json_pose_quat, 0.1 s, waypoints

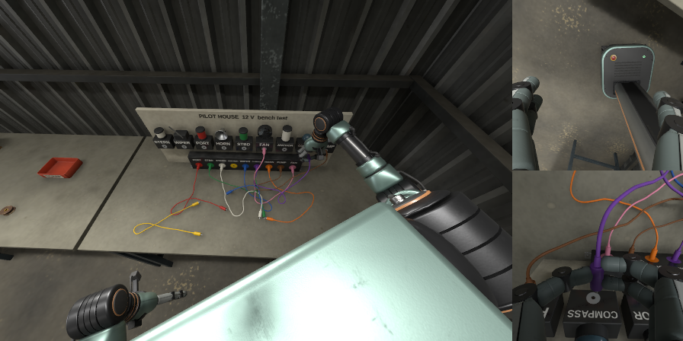R 464 -462 211, 11 -4 -99, 36 93 0, 7, tips 0 -13 129, 12 11 131, -12 11 131. L 232 247 132, 0 -1 -100, -9 -100 1, 126, tips 0 75 145, 12 -74 147, -12 -74 147. Base. Head -26 53. Camera 117 -34 799, 54 -26 -80, -44 -90 0
{"right": {"position": [0.464, -0.462, 0.211], "rotation": [0.057, 0.185, 0.981, -0.009], "gripper": 0.007, "thumb": [0.000, -0.013, 0.129], "index": [0.012, 0.011, 0.131], "middle": [-0.012, 0.011, 0.131]}, "left": {"position": [0.232, 0.247, 0.132], "rotation": [0.006, 0.999, -0.044, -0.002], "gripper": 0.126, "thumb": [0.000, 0.075, 0.145], "index": [0.012, -0.074, 0.147], "middle": [-0.012, -0.074, 0.147]}, "base": [0.000, 0.000, 0.000], "head": [-0.451, 0.931]}

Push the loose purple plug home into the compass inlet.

{"right": {"position": [0.477, -0.469, 0.195], "rotation": [0.060, 0.180, 0.982, -0.010], "gripper": 0.000, "thumb": [0.000, 0.004, 0.117], "index": [0.012, -0.004, 0.121], "middle": [-0.012, -0.005, 0.121]}, "left": {"position": [0.232, 0.247, 0.131], "rotation": [0.005, 0.999, -0.042, -0.004]}, "head": [-0.446, 0.929]}
